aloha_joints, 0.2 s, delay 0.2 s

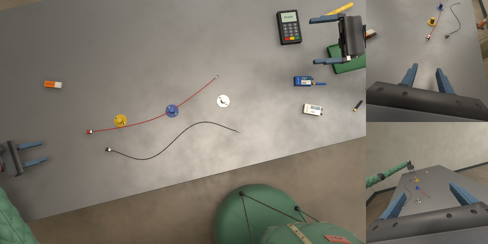R joints 73 43 -56 109 -53 42 -41, 741 -2 1105, 4 99 -13, 100 -3 4, 110. L joints -40 78 56 73 -53 105 -88, 507 891 905, 23 -72 -65, -96 -30 0, 46. Torso joints 481. Camera 425 409 1951, 13 -1 -99, -9 -100 0
[-0.695, 1.366, 0.972, 1.267, -0.923, 1.833, -1.539, 0.42, 1.276, 0.756, -0.974, 1.902, -0.917, 0.728, -0.713, 1.00, 0.481]

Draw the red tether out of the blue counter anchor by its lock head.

[-0.704, 1.398, 0.909, 1.437, -0.877, 1.775, -1.533, 0.42, 1.275, 0.756, -0.975, 1.903, -0.918, 0.727, -0.713, 1.00, 0.482]
